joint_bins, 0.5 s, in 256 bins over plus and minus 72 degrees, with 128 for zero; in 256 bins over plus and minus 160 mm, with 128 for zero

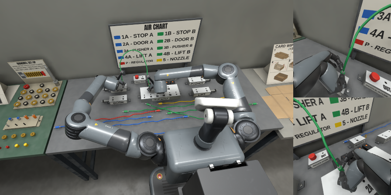R joints 106 31 -89 91 -116 72 -27, 575 129 52, 35 55 -76, 67 -71 -20, 1, tips 18 34 108, 25 57 110, 6 46 63, -14 43 55. L joints 99 95 -108 97 -92 29 -93, 648 318 66, 38 -55 -75, -74 -66 11, 2, tips 17 -33 108, 25 -57 109, 6 -46 62, -14 -44 55. Torso joints 516. Base. Camera -168 231 854, 63 -6 -77, -14 -99 -3

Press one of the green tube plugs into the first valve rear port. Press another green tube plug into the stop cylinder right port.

128 128 128 128 128 128 128 0 127 128 128 128 128 128 128 128 128 128 128 129 128 128 128 128 128 128 127 0 128 128 128 128 128 128 128 128 128 128 128 128 128 128 128 128
